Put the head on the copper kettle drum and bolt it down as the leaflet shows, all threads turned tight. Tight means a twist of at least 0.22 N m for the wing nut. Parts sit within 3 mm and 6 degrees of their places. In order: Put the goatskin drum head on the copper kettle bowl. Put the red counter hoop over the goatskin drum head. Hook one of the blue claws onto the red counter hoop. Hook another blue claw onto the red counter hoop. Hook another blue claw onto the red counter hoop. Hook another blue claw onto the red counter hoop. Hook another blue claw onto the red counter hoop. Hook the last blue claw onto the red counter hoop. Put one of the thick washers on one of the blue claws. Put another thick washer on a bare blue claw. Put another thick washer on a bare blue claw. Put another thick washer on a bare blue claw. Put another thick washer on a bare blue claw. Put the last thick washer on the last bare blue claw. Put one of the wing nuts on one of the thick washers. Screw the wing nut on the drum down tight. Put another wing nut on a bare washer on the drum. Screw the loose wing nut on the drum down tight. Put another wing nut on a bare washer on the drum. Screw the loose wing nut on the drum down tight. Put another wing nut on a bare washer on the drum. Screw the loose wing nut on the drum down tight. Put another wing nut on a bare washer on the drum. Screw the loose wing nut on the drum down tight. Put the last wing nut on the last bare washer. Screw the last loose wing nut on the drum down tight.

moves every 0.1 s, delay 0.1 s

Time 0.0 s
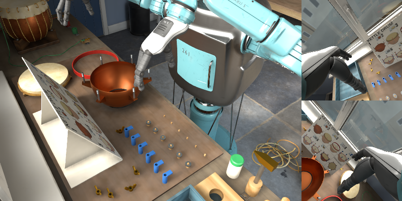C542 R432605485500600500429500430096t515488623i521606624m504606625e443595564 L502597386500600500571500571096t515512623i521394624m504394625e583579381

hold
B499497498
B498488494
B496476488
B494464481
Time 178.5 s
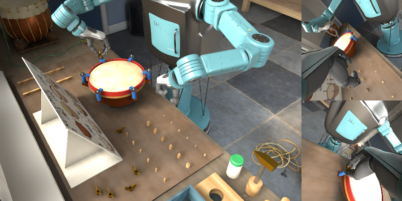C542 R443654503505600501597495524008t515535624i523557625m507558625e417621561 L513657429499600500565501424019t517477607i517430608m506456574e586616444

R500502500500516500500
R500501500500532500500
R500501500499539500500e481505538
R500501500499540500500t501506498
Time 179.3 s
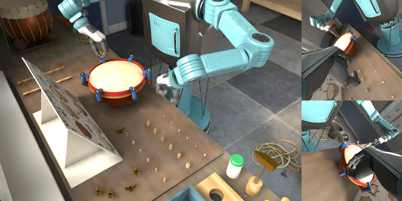C542 R443655503503600497585496447008t514534624i523556625m507558625e408624583 L513657429499600500565501424019t517477607i517430608m506456574e586615444

hold
hold
Rt501505499m499495498
Rt500502500i500499500m500498500
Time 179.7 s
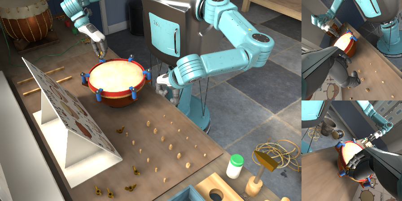C542 R443655503504600496580495440008t514534624i523556625m507558625e408624585 L513657429499600500565501424019t517477607i517430608m506456574e586615444

Rt500499500i500501500m500501500
Rt500499500i500502500
Rt500498500i500502500m500502500
Rt500497500i500503500m500503500
R500500500t500494500i500507500m500507500
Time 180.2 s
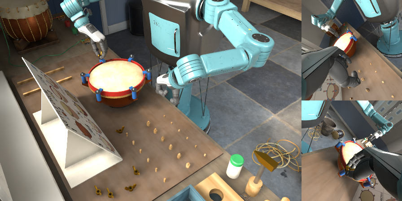C542 R443656503504600497580495440012t514532624i523559625m507561626e408624585 L513657429499600500565501424019t517477607i517430608m506456574e586615444

Rt501489500i500513500m500512500
hold
hold
hold
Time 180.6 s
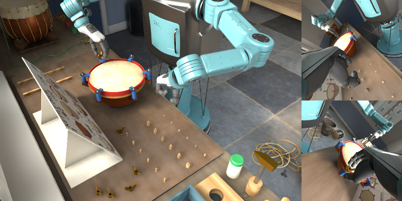C542 R443656503504600497580495440034t515522624i524571625m507572626e408624585 L513657429499600500565501424019t517477607i517430608m506456574e586615444

hold
R501500499i500501500
R504499495502500502500
R507498492503500504500
R510498497e501492491
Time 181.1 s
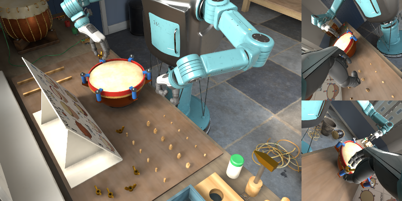C542 R443655502503600498580496440037t515521624i524573625m507573626e408623583 L513657429500600500565501424019t517477607i517430608m506456574e586615444

R510499505501499501500
R511500508
R513500505500499500500
R514500500500499500500
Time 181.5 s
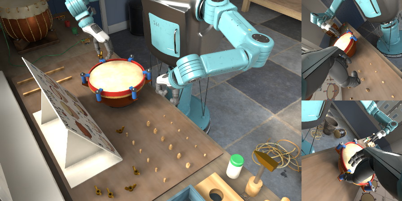C542 R447655503500600500581500441038t515520624i524573625m507573626e408621582 L513657429500600500565501424019t517477607i517430608m506456574e586616444

R514500497
R512500493500498500500t502504500
R510500489
R505500486t501505500
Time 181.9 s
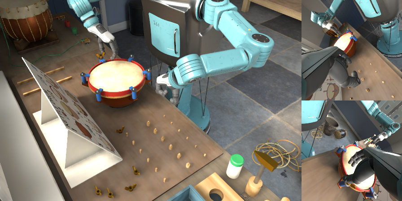C542 R453655502500600500582500442040t515518625i524573625m507573626e409622579 L513657429500600500565501424019t517477607i517430608m506456574e586616444

R501500486500499500500t500505499
R496500487t499505499
R493500489500499500500t498504499
R490500491500499500500t497502500
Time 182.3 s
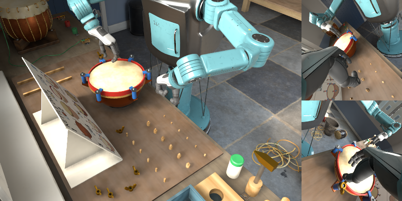C542 R453655497500600500583500444036t518522624i524573625m507573626e411621574 L513657429500600500565501424019t517477607i517430608m506456574e586616444

R487500495500498500500t496500500
R485500500t495499500
R486501504t495497500
R488501508500499500500t496496500
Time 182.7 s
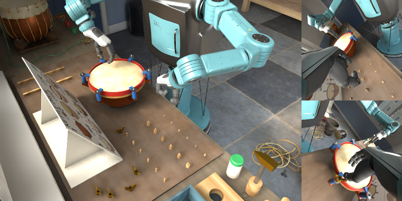C542 R449655494500600500584500445032t517525624i524573625m507573626e411621572 L513657429499600500565501424019t517477607i517430608m506456574e586616444

R490502511500498500500t497495500
R494502514t498494501e495498513
R498501515500499500500t500493501
R503500514500499500500t502494501
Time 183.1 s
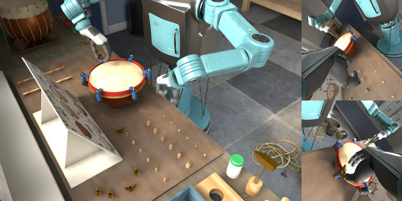C542 R445655498500600500585500447034t512524624i524573625m507573626e410622577 L513657429499600500565501424019t517477607i517430608m506456574e586616444

R507501513
R511500510500499500500t504497500
R513500507t506499500
R515500501500499499500
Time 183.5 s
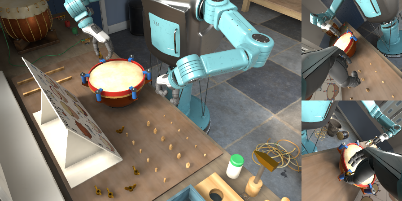C542 R447655503500600500585500448040t510517624i524573625m507573626e409622581 L513657429500600500565501424019t517477607i517430608m506456574e586615444

R515500497501499499500t506503500
R513500493500498500500t504505500
R510500490t502507500
R505500487500499500500t501508500
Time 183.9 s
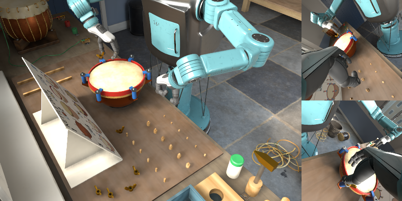C542 R453655503500600500586500450043t517515625i524573625m507573626e410622578 L513657429500600500565501424019t517477607i517430608m506456574e586615444

R501500486t499507500
R497500486500499500500t498506499
R494500488t497505499
R490500491500499500500t496503499
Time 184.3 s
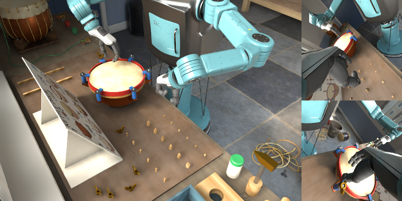C542 R454655497500600500587500451037t519521625i524573625m507573626e412622573 L513657429500600500565501424019t517477607i517430608m506456574e586615444

R487500494500498500500t495501500
R486500498t494499500
R485501503
R486501508500499500500t496496500
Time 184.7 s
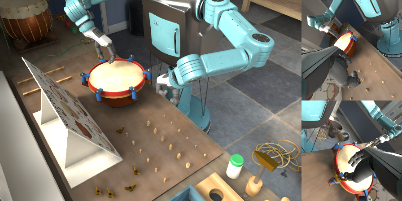C542 R449655495501600500588500452032t517526624i524573625m507573626e412622571 L513657429499600500565501424019t517477607i517430608m506456574e586615444

R489501511500498500500t497495501
R494501513t498493501e494498512
R498501514500499500500t500493501
R502500514500499500500t501494501
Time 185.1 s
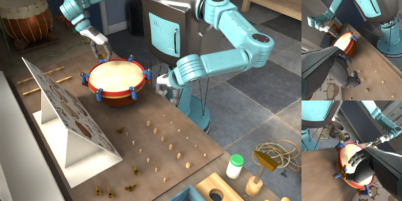C542 R445655499500600500589500454033t512524624i524573625m507573626e411622575 L513657429499600500565501424019t517477607i517430608m506456574e586616444

R506500514500499500500t503495500
R510500511t504496500
R513500507500499500500t505499500
R514500502t506501500
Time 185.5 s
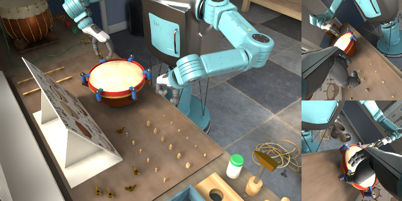C542 R447655504500600499589500455041t511517624i524573625m507573626e409622579 L513657429499600500565501424019t517477607i517430608m506456574e586616444

R515501498501499500500t506503500
R513501494t505505500
R511500490500499500500t503507500
R506499488499498499500t501508500
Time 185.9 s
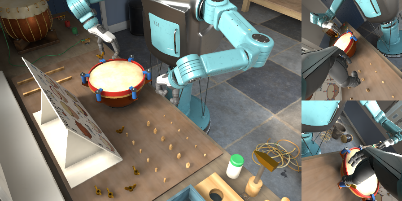C542 R453656503500600500590500456043t517515625i524573625m507573626e410622577 L513657429500600500565501424019t517477607i517430608m506456574e586616444

R503499486t499507499
R498500486500499500500t498506499
R494500488t497505499
R490500491500499500500t496503499
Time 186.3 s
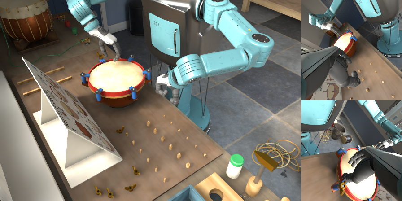C542 R454656498501600500591499458036t519521624i524573625m507573626e412622572 L513657429500600500565501424019t517477607i517430608m506456574e586616444

R488500493500498500500t495501500
R486501497t494499500
R485501501t494498500
R486501506500499500500t495496501
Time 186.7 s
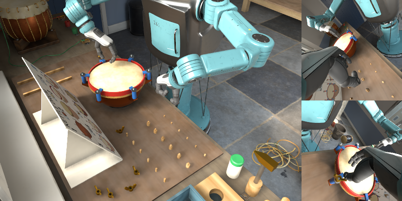C542 R450655495501600500592500460032t517526624i524573625m507573626e413622570 L513657429499600500565501424019t517477607i517430608m506456574e586616444

R489501510t496494501e495498511
R493501513500498500500t498493501
R497501515t500493501
R501501515500499500500t502494501
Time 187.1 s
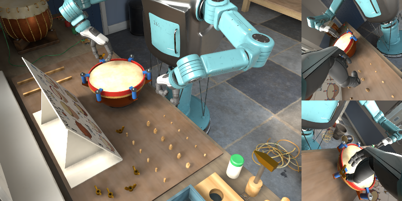C542 R446656499500600500592500461034t511524624i524573625m507573626e411622573 L513657429499600500565501424019t517477607i517430608m506456574e586615444

R505500513500499500500t504495500
R509500510t505497500
R510499506500499500500t506499500
R498497502t507502500
